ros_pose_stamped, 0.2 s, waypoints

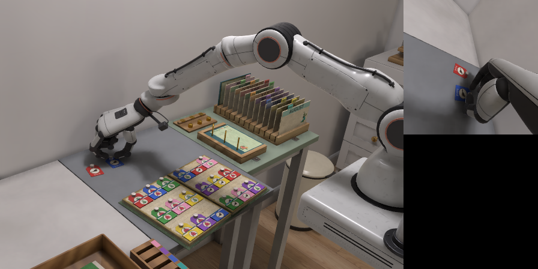R 825 268 7, 19 0 -98, 45 89 9, 4, tips 24 49 154, 25 85 157, 9 62 105, -14 57 94, -31 56 85. Base. Camera -253 1001 825, 60 -64 -48, -69 -72 9
pose: {position: {x: 0.8248, y: 0.2683, z: 0.0074}, orientation: {x: 0.233, y: 0.968, z: 0.024, w: 0.093}}
gripper: {position: 0.0036}
thumb: {thumb_x: 0.0244, thumb_y: 0.0485, thumb_z: 0.1545}
index: {index_x: 0.0251, index_y: 0.0851, index_z: 0.1572}
middle: {middle_x: 0.0090, middle_y: 0.0617, middle_z: 0.1050}
ring: {ring_x: -0.0140, ring_y: 0.0571, ring_z: 0.0935}
little: {little_x: -0.0306, little_y: 0.0556, little_z: 0.0847}
base: {forward: 0.0000, left: 0.0000, turn_left: 0.000}

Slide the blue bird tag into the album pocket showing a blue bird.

pose: {position: {x: 0.8267, y: 0.2680, z: 0.0032}, orientation: {x: 0.234, y: 0.967, z: 0.027, w: 0.097}}
gripper: {position: 0.0034}
thumb: {thumb_x: 0.0244, thumb_y: 0.0490, thumb_z: 0.1544}
index: {index_x: 0.0248, index_y: 0.0846, index_z: 0.1569}
middle: {middle_x: 0.0089, middle_y: 0.0618, middle_z: 0.1052}
ring: {ring_x: -0.0141, ring_y: 0.0570, ring_z: 0.0934}
little: {little_x: -0.0303, little_y: 0.0556, little_z: 0.0849}
base: {forward: -0.0001, left: 0.0000, turn_left: 0.000}
